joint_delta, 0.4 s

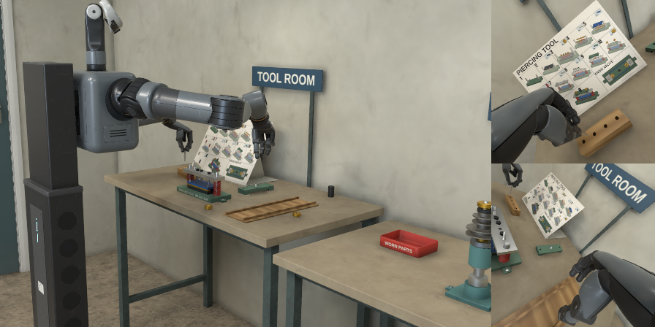R joints 43 79 -47 122 66 -53 29, 574 -210 1015, 1 0 -100, 88 47 1, 58, tips 16 9 124, 27 84 125, 6 84 125, -13 40 67. L joints 18 51 -13 97 40 -64 22, 638 384 936, 5 0 -100, -100 0 -5, 4, tips 17 -38 124, 24 -58 125, 6 -58 125, -13 -41 58. Torso joints 686. Base. Camera -764 -1735 1393, 63 75 -20, 77 -64 1

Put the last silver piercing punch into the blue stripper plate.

R500500500500500500500501t500500500i500500500m500501500r500500500 L486467462638412411616496t501489496i500505498m500506497r500499499 B500500500
